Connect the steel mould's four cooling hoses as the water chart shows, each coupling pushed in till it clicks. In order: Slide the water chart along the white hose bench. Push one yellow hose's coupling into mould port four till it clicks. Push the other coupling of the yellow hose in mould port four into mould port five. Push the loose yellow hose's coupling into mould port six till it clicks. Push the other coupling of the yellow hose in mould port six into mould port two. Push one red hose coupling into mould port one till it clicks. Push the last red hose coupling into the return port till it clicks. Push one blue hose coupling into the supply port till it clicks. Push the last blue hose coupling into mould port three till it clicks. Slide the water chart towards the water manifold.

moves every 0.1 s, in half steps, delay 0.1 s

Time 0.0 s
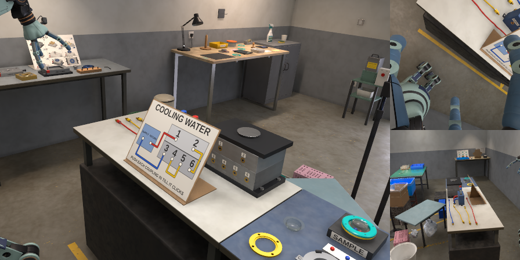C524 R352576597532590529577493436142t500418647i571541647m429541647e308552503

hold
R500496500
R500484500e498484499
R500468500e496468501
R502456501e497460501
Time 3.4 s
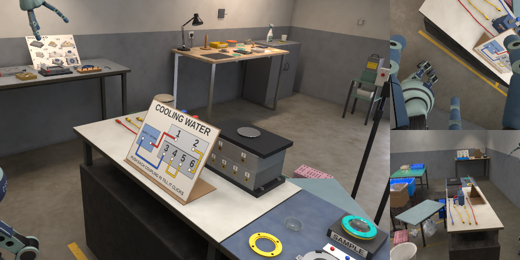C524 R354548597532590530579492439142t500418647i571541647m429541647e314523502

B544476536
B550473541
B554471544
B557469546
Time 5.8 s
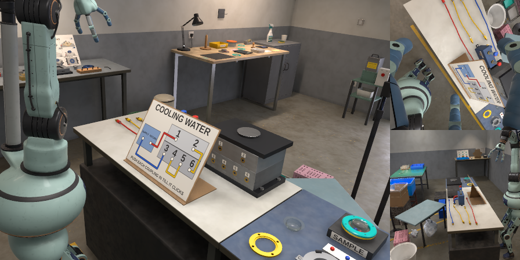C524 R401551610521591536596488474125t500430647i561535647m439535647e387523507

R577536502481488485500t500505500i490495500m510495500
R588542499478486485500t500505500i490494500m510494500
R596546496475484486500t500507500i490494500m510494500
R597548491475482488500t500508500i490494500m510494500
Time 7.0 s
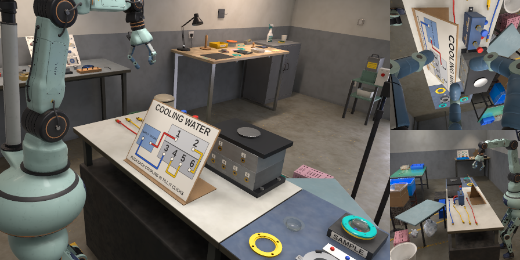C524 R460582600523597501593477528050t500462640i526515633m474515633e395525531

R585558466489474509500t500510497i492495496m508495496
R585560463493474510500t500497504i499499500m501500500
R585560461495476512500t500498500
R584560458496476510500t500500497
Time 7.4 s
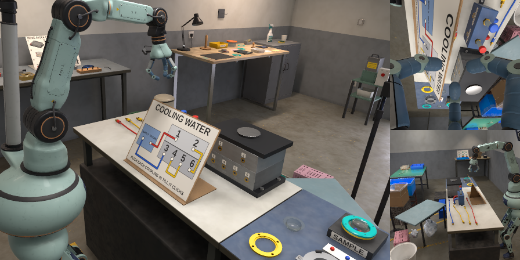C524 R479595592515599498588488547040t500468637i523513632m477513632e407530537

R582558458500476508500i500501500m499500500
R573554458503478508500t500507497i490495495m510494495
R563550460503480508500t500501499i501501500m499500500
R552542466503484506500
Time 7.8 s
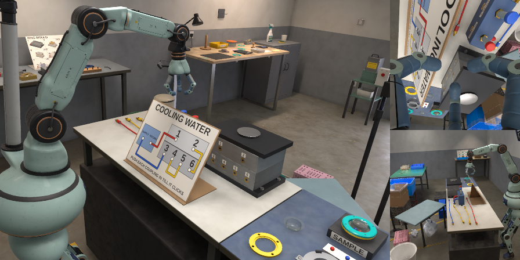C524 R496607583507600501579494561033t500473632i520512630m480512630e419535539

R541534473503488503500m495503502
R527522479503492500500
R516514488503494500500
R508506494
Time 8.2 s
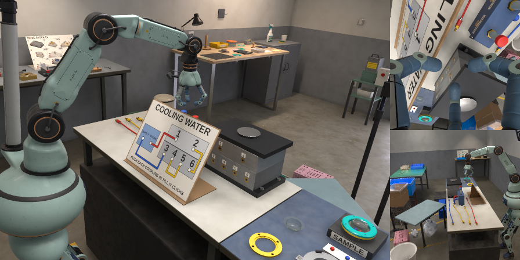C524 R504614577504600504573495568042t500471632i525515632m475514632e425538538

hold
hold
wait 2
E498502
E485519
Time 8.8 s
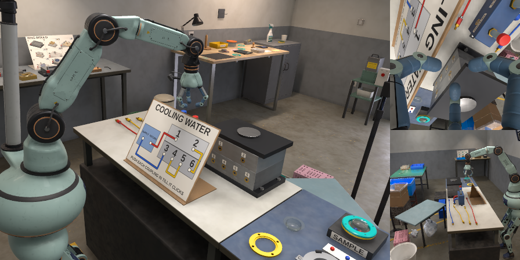C524 R504614577504600504573494568042t500471632i525515632m475514632e425538538

E462549
E436581
E418604
E414608
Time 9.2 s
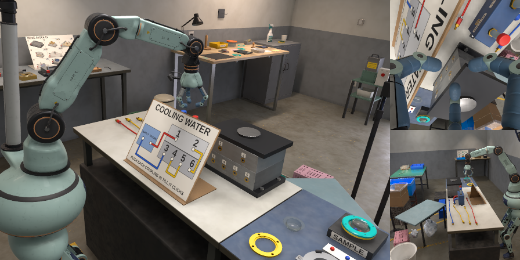C524 R504614577504600504573494568042t500471632i525515632m475514632e425538538

E427593
E452560
hold
hold
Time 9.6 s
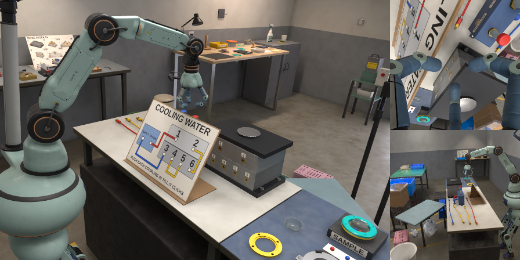C524 R504614577504600504573494568042t500471632i525515632m475514632e425538538

hold
hold
hold
hold
R496514493
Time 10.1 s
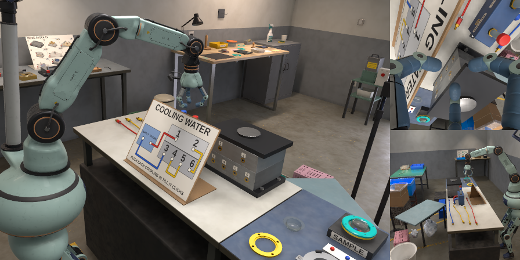C524 R504614577504600504573494568042t500471632i525515632m475514632e425538538

R493528486
R488534483
R485536484
R487534486
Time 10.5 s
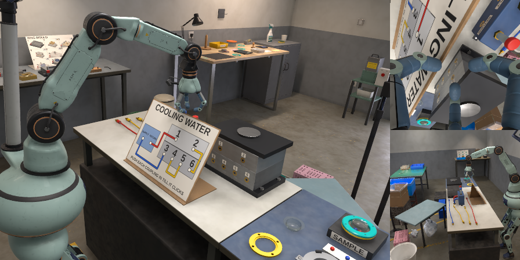C524 R502621574504600504573494568042t500471632i525515632m475514632e423537537

R488528489498500501500
R494516492
R499506498500500500500
hold
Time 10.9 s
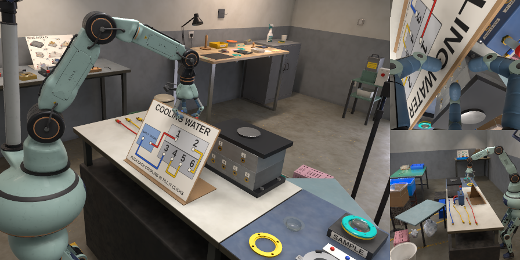C524 R500626572504600503573495568042t500471632i525515632m475514632e423537537

hold
Rt500506500i496497500m504498500
hold
Rt500505500i496497500m504498500
Rt500498500i496498500m504498500
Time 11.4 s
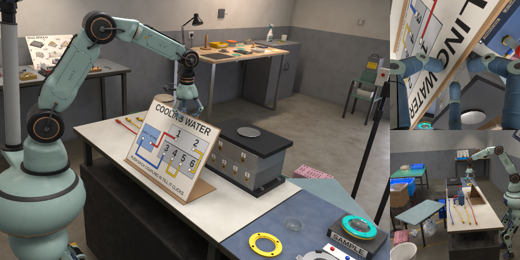C524 R500625572504600503573495568034t500476633i522512632m478513632e423537537

Ri496498500m504498500
Ri496498500m504498500
Ri496498500m504497500
Ri496498500m504497500
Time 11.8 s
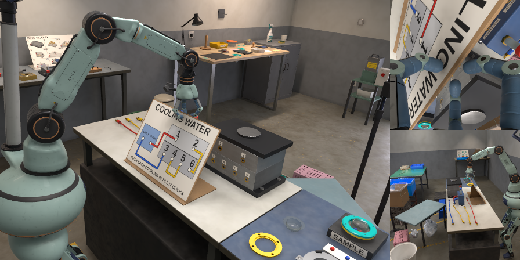C524 R500625572504600503573495568028t500473632i517510633m483510632e423537537

Ri496498500m504497500
Ri496497500m504498500
Ri496497500m504498500
Ri496497500m504498500
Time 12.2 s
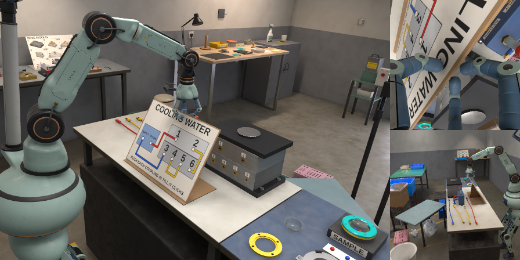C524 R500625572504600503573495568021t500473632i512507633m488507632e423537537

Ri495498500m504498500
Ri495498500m504498500
Rt500494501i495498500m504497500
Ri495497500m504497500
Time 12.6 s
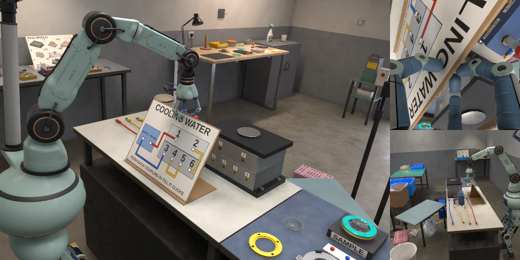C524 R500625572504600503573495568015t500472633i507504633m492504633e423537537

Ri499499499m501500499
Rt500505498i493496494m507497494
Rt500504499i497499499m504499499
hold
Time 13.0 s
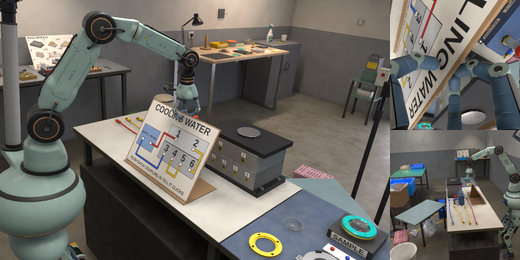C524 R500625572504600503573495568012t500470632i506502632m494502631e423537537

hold
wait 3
Ri491496493m508497494
Rt500508497i483491484m516491485
Rt500499500i498500499m502500499
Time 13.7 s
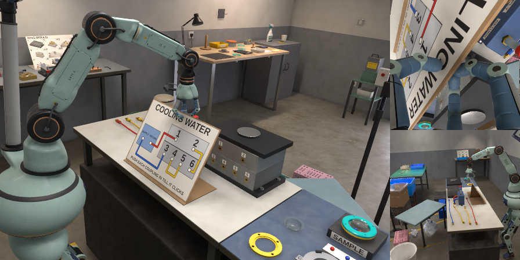C524 R500625572504600503573495568009t500475631i505498632m495498631e423537537

Rt500498501i499503501m501503501
Rt500496502i495502497m505502498
Ri493499495m506499496
Rt500501500i492498494m507498495
Ri491498494m508498495
Rt500502499i490497494m509498495
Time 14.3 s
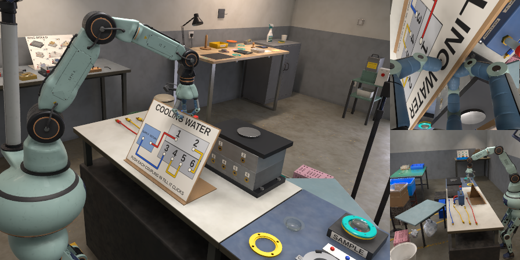C524 R500625572504600503573495568010t500473632i505499632m494499632e423537537

Rt500502499i490497493m509497494
Rt500502499
Rt500502499i490498492m510498493
Rt500502499i490498492m510498492
Ri489497491
R498500501i490498493
R487498511t500497501i493501496m506501497
R474498522t500496502i495502498m505502498
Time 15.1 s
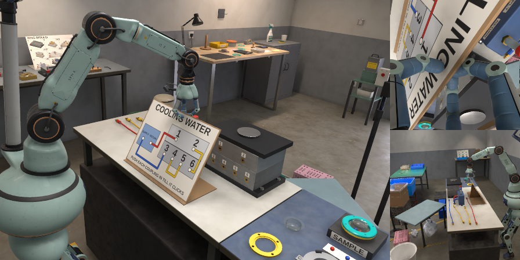C524 R500626573504600503573495568009t500475631i505498631m495498631e422536537

R456498536
R443500547i493500496m506500497
R436500556t500501499i492499495m508499496
R432498559i491498495
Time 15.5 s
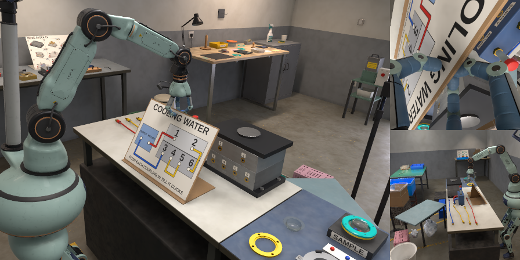C524 R490625581504600503573495568011t500471633i506500632m494500632e416534538

R430498559t500502499m509498495
R432500557t500502499i490498493m509498494
R432500557t500502499
R430498559t500502499i490497492m510497493
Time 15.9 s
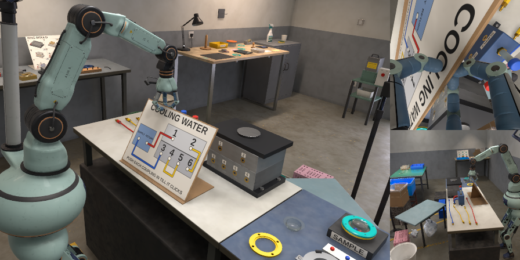C524 R473625596504600503573495568009t500474632i505499632m494499632e410532541

R430500557m510497493
R430500559t500502500i489497492m510497492
R432500557t500502499i488498491m511498491
R432500557t500501500m511498493
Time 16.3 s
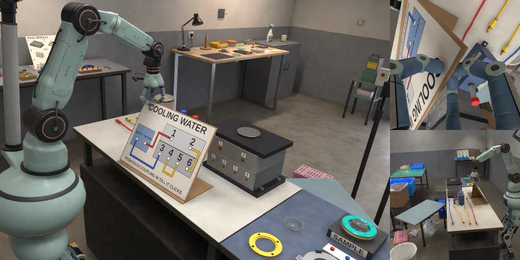C524 R459625607504600503573495568009t500475631i505497631m495498631e405531544

R430500559t500498501i492500495m508500496
R432500559t500495502i494502498m505502498
R432500559
R432500559m506501498
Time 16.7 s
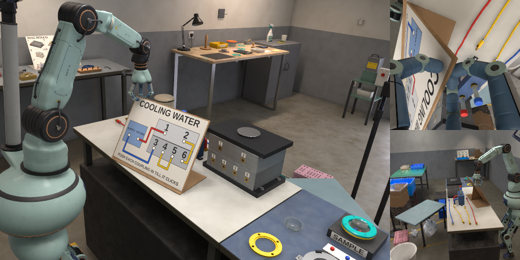C524 R444625620504600503573495568011t500472632i506498632m494499631e402532548

R430500559
R432500557t500501500i493500496m507500497
R432500557i492499495m508499496
R432500557t500502499i491499494m508499495
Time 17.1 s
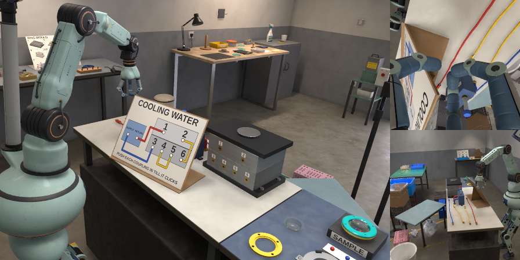C524 R429625633504600503573495568011t500471633i506499633m494500632e398534555

R430500559t500502499i490498494m509498494
R430500559t500502499i490498493m510498494
R432500559t500502499i490498492m510498493
R432500557t500502499i489498492
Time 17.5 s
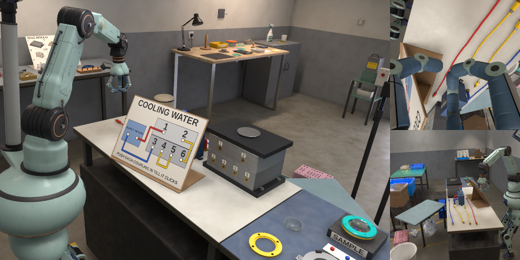C524 R413625646504600503573495568010t500473632i505499632m494499632e394539564

R432500559t500502499i489498491m510498492
R432500557t500502499i489498491m510498492
R437502552t500502499i489497491m511497491
R445502546t500502499i489498491
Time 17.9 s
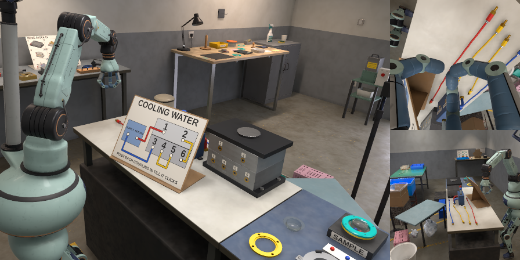C524 R397625660504600503573495568009t500476631i505497631m495497630e389545574

R461504531m511498491
R477508519t500502500i488498491m511498491
R489506510t500502499i488498490m511498490
Rt500502499m511498490
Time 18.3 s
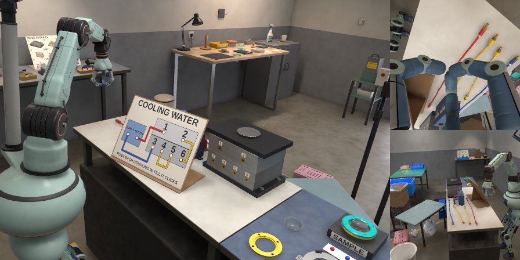C524 R391626665504600503573495568008t500478630i505496630m494496629e386549578

Rt500506502i503506503m497506503
Rt500506503
Rt500505503
Rt500505501
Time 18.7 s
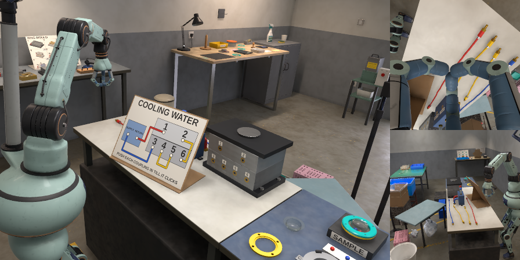C524 R391626665504600503573495568005t500484632i508500632m492501631e386549578

Rt500506500i500501501m500501501
Rt500506500i499501501m497503501
R503498497t500493500i511508500m489508500
R512490486t500482500i520512500m482512500
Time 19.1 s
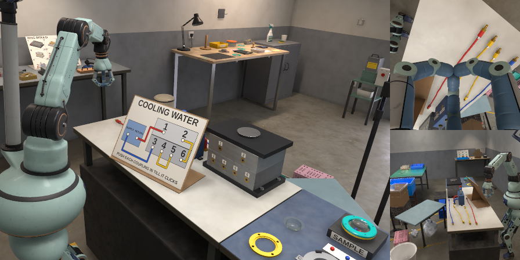C524 R391626665504600503573495568004t500490633i508502633m490503632e387548578

R523480475500498500500i517511500
R537470460500496500500
R548464448500494500500m497502500
R559462437500494500500i501501500
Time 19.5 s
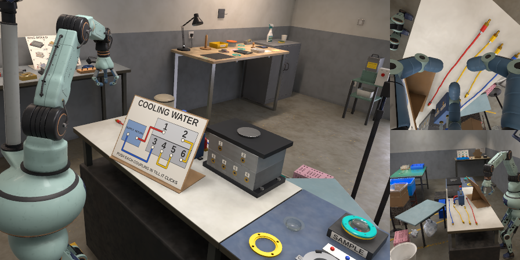C524 R397621658504600504571495570042t500472633i526514633m474514632e390542569

R569460429500494500500
R576462426498494500500i499500500
R578468427498494500500m501500500
R580474427498492500500
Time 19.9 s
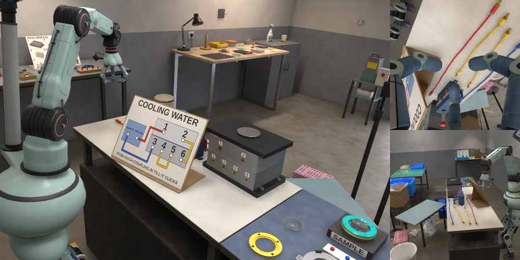C524 R412613643503600504568495573043t500471633i526514633m474514632e394533555

R583478426498492500500
R584482428498494500500
R585488431499496498500
R589494432499496498500
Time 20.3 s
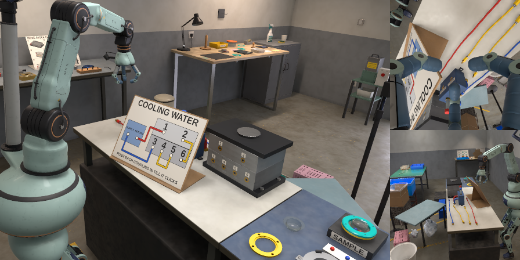C524 R433608625503600504564495577042t500471633i525514633m475514632e397529544

R590498436498496500500
R594504439498496500500
R595510441
R597516444500498498500
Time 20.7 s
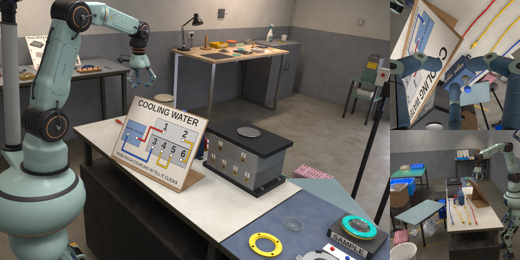C524 R451609612503600504561495579042t500471633i525514633m475514632e401529540

R596520446
R595524450
R590524453498498500500
R578520460
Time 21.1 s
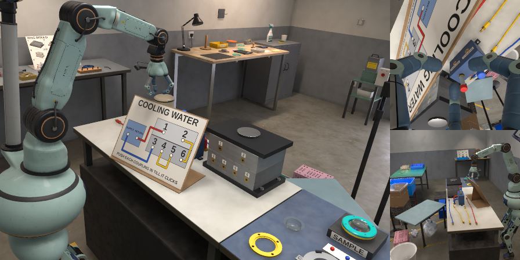C524 R471613601502600505561495579042t500471633i525514633m475514632e409532540

R566516467499500498500
R548512475
R531510483
R514504493
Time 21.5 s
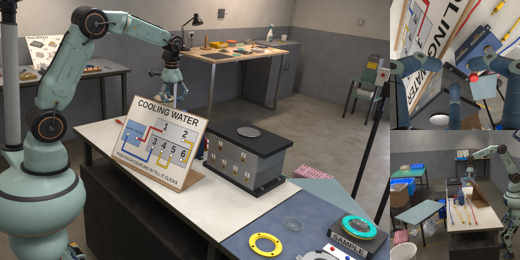C524 R484616594503600504560495580042t500471633i525514633m475514632e415534541

hold
hold
R500500500
R500504498
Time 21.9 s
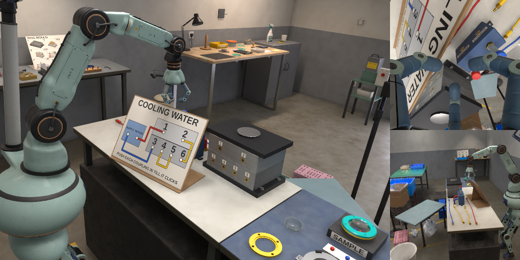C524 R485617593503600504560495580042t500471633i525514633m475514632e415534541

R500518498500498500500
R499532496
R495536488
R491536485500498500500
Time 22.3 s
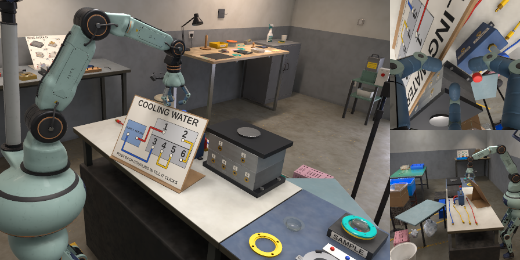C524 R485621592503600504559495580041t500473631i525514633m475514632e416534541

R491540485
R493540488t500492507
Rt500487511
Rt500487511
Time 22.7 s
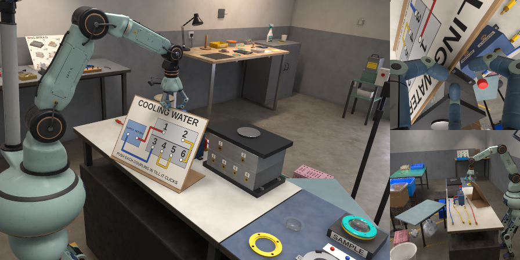C524 R483627589503600503559496581040t500475629i525514633m475514632e416534541

Rt500493506
hold
R500500500t500501501
Rt500504497i497499500m502499500
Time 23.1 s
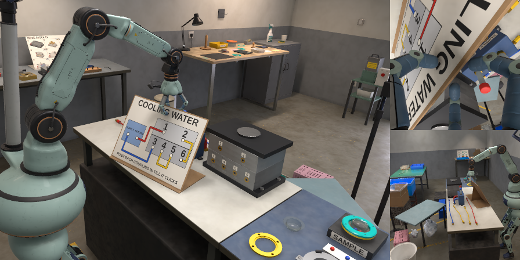C524 R483628590503600504559495581046t500465637i525514633m475514632e416534541

Rt500507496i495498500m504498500
Rt500501497i495498500m504498500
Ri495497500m504498501
Ri495497499m504498500
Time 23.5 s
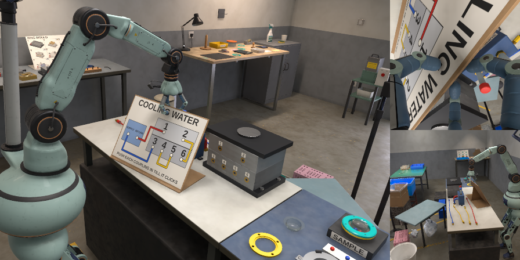C524 R483628590503600504559495581038t500468633i520512633m479512633e416534541

Ri495497500m504498500
Ri496497500m505497500
Ri496497500m504497500
Ri495497500m505497500
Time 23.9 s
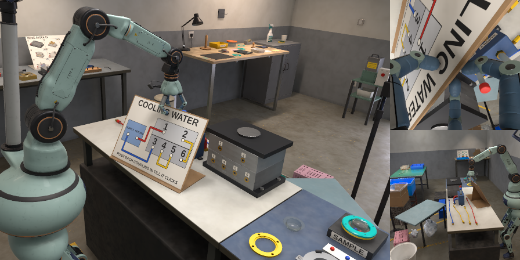C524 R483628590503600504559495581030t500468633i515508633m484509633e416534541

Ri495498500m505497500
Ri495498500m505498500
Ri495497500m505498500
Ri496497500m505497500
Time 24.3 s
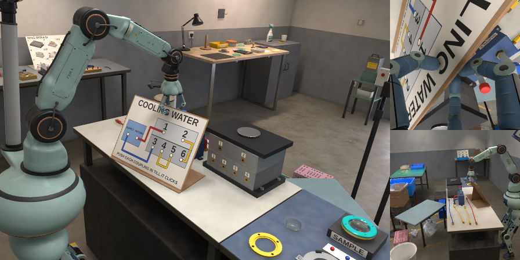C524 R483628590503600504559495581021t500468633i509506633m489506633e416534541

Ri495497500m505497500
Rt500500501i495497500m505497500
Rt500501500i498499498m502499498
Rt500508496i491495492m509495492
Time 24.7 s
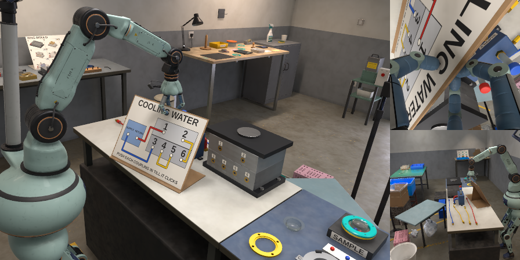C524 R483628590503600504559495581015t500468634i506503634m493503634e416534541

Rt500504499i497499499m504499499
Rt500501501i494498497m506498497
Rt500498502
Rt500499500m506498496
hold
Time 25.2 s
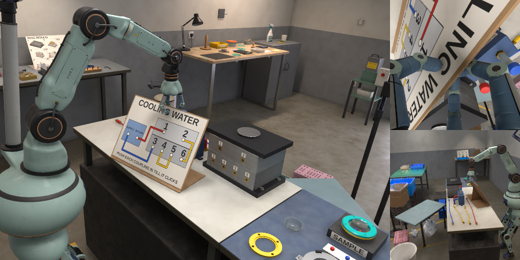C524 R483628590503600504559495581013t500470633i506500633m493502633e416534541

hold
hold
Rt500501500
hold
hold
hold
hold
hold
hold
Rm505499496
hold
hold
hold
hold
hold
hold
hold
Ri495500496
hold
hold
hold
hold
hold
hold
hold
hold
Ri495500497
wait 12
R485500511
R469500523
R451500537500502500500
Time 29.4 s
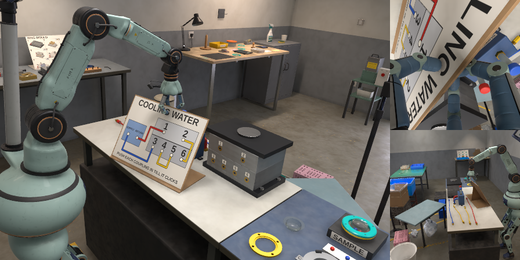C524 R481628591503600504559495581012t500471633i506500632m493501632e414534541

R438500548500504500500
R430500557500504500500
R428500558502504500500m504499497
R426500558502504500500
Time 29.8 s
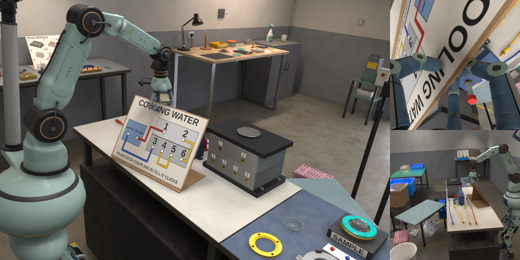C524 R467628602504600504561495579012t500471633i506500632m493501632e408532543

R426498558500504500500
R426500558500504502500m505499497
R426500558501504502500i494499496m505499496
R426500558502504500500t500501500m506498496
